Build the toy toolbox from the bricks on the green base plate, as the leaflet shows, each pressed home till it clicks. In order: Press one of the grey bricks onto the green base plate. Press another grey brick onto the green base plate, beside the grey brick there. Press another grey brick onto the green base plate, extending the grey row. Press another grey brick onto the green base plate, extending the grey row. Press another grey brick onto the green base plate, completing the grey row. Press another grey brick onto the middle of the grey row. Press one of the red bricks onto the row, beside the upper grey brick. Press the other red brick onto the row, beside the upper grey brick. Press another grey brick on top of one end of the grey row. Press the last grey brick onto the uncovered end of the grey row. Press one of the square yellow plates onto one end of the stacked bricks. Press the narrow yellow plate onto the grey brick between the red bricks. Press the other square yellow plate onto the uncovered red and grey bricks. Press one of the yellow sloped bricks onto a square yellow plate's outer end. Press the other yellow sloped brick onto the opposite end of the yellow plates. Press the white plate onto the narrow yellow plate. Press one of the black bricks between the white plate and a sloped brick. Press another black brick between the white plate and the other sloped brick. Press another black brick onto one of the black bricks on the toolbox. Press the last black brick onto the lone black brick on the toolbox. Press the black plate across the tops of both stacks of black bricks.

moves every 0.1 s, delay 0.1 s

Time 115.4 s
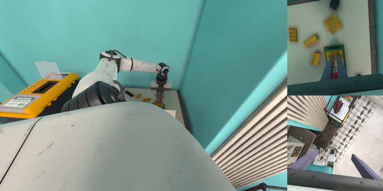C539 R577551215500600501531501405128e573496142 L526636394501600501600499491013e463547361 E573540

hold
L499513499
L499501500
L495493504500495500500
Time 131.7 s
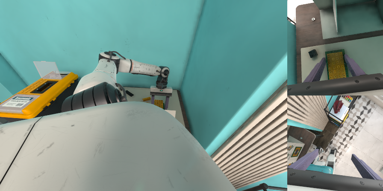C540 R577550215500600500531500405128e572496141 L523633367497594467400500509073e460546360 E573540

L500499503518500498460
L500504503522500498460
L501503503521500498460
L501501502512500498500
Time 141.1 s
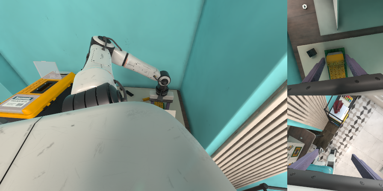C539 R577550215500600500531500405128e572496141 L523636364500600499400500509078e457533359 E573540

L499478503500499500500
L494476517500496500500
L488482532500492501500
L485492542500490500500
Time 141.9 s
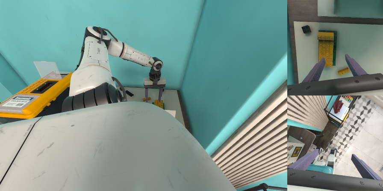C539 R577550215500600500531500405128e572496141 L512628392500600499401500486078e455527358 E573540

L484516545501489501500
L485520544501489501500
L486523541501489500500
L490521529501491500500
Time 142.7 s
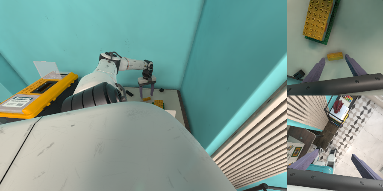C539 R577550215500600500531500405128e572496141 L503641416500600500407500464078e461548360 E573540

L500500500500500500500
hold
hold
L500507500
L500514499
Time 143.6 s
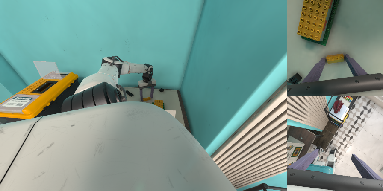C540 R577550215500600500531500405128e572496141 L503648416500600500407500464078e463553359 E573540

hold
hold
L500499500500500500460
L500500500500500500490
L500500500500500500490
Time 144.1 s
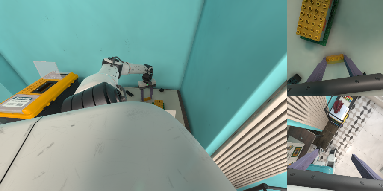C539 R577550215500600500531500405128e572496141 L503649416500600500407500464063e463554359 E573540

L500500500500500500490
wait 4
L500488500
L502476498500502500500
L514471487500509500500
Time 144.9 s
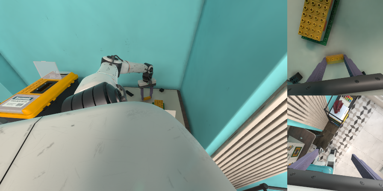C540 R577550215500600500531500405128e572496141 L503645416500600500407500464063e462552359 E573540

L526471476500516500500
L531472472500519500500
L533475471499520500500
L534482470499520500500
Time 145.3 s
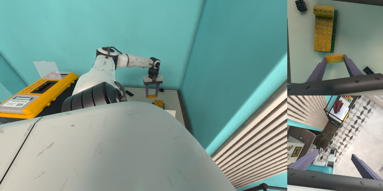C539 R577550215500600500531500405128e572496141 L515632406499600501401500488063e459543360 E573540

L532492471499518500500
L520505483499511499500
L507514495
L500512500
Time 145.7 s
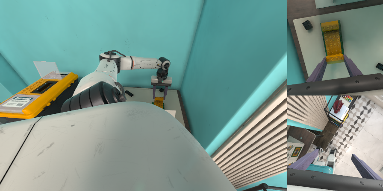C539 R577550215500600500531500405128e572496141 L526631397500600500400500510063e462548360 E573540

hold
hold
hold
L500503500
L500505500499500501500
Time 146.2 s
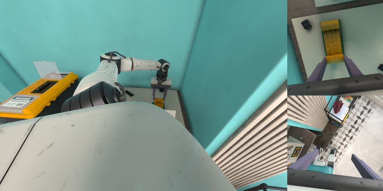C539 R577550215500600500531500405128e572496141 L526633397500600500400500509063e462549360 E573540

L500505500
L501505501
L500506500
L500508499
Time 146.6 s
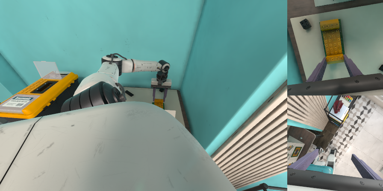C539 R577550215500600500531500405128e572496141 L526635397499600499400499509063e463551360 E573540

L500512499
L499515499
L499516499
hold
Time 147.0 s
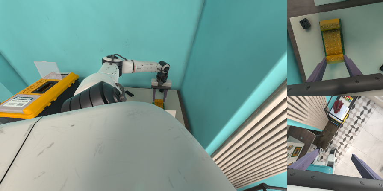C539 R577551215500600501531500405128e573496142 L526636397500600500400500509063e464552360 E573540

hold
L500507499499500500510
L500502499499500500515
L500500500
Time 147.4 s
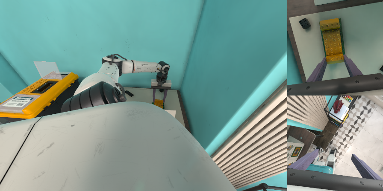C539 R577550215500600500531500405128e572496141 L526636397500600499400500509063e464551360 E573540

hold
hold
L500498499
L500486499
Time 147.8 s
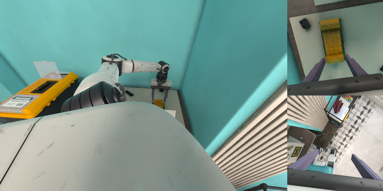C539 R577550215500600500531500405128e572496141 L526636397500600499400500509078e463551360 E573540

L497474501500498500500
L485476508498487500500
L471485513495475500500
L464493516494470500500
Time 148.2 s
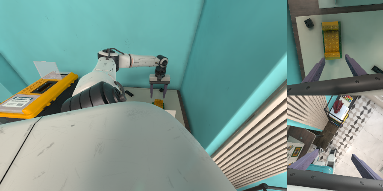C539 R577550215500600500531500405128e572496141 L519627399500600495401500489078e459542360 E573540

L463498517494470499500
L463501517494469498500
L463502518495469497500
L463503517495469497500
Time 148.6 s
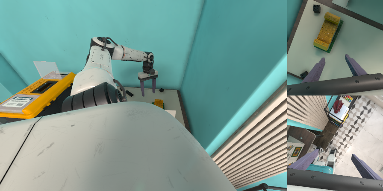C539 R577550215500600500531500405128e572496141 L502626407508599488417500444078e456532358 E573540

L463504517495469496500
L464505517496470495500
L464505517497470495500
L464505517497469495500
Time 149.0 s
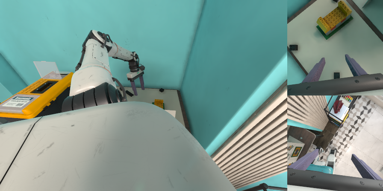C539 R577550215500600500531500405128e572496141 L485628414521597489452500412078e454529357 E573540

L464506517498469495500
L464507517499469495500
L464507517499469494500
L464508516500469494500
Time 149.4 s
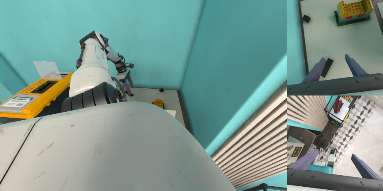C539 R577550215500600500531500405128e572496141 L469631422532595499499500400078e452530357 E573540

L464509517501470495500
L464509517501470495500
L464510517502469494500
L464512517503469495500
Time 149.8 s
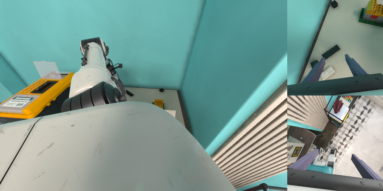C539 R577550215500600500531500405128e572496141 L453635429537591518544499410078e450534357 E573540

L465511517504470496500
L474510512503477497500
L483508508502485498500
L492505504501492500500
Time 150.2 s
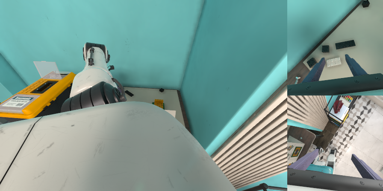C539 R577550215500600500531500405128e572496141 L441640434533588534573499431078e451539357 E573540

L497501502
hold
hold
L501507502
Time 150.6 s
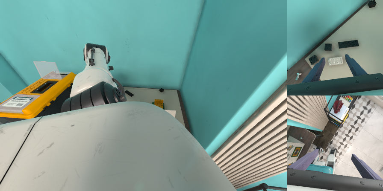C539 R577550215500600500531500405128e572496141 L440640434531589535574500433078e451538357 E573540

L501513503
L501517501
L499515500
L500510500
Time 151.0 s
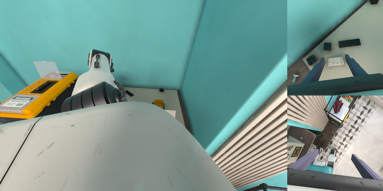C540 R577550215500600500531500405128e572496141 L440646435531589534574500433078e453547358 E573540

L500505501
hold
hold
L500500500500500499460
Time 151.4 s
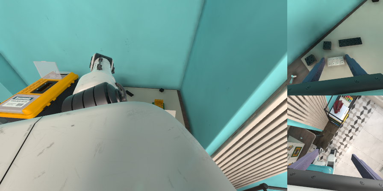C539 R577550215500600500531500405128e572496141 L440648435531589535574500433078e453549357 E573540

L500500500500500499460
L500501500500500500460
L500500500
L500500500500500500460
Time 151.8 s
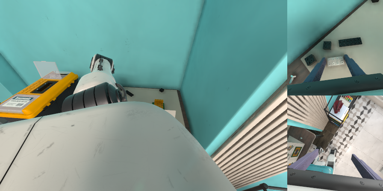C539 R577550215500600500531500405128e572496141 L440648435532588535574500433063e453550357 E573540

L500500500500500500490
L500500500500500500490
L500499500500500500490
hold
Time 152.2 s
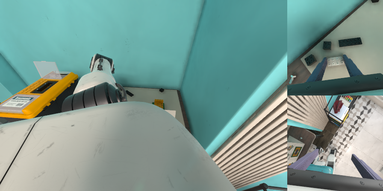C539 R577550215500600500531500405128e572496141 L440648435532588535574500433063e453549357 E573540

hold
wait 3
L501488498500502500500
L505476496500505500500
L518475488500515500500
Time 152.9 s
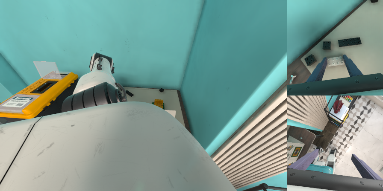C540 R577550215500600500531500405128e572496141 L441644435532588534573500431063e452542357 E573540

L531482479500527500500
L536487475499532500500
L536488474499532500500
L536489474499532499500
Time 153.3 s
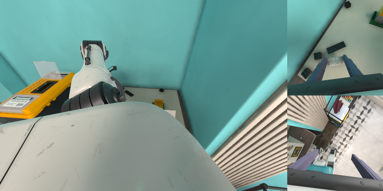C540 R577550215500600500531500405128e572496141 L454636426542589519540501409063e449532356 E573540

L537490473499532499500
L536491474500531500500
L536491474500531500500
L536491474499532500500
